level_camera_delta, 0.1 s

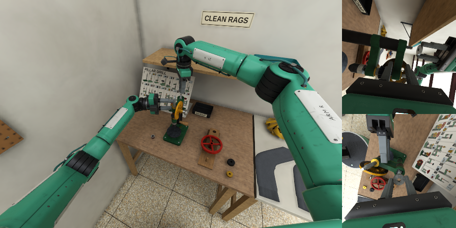R 58 374 610, 0 100 0, -17 0 99, 32. L 5 445 564, 100 -1 -4, -1 -100 1, 36. Head -5 42. Camera 691, 0 67 74, 100 0 0

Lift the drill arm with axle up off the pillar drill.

R525491487500504500490 L517500500500500500500
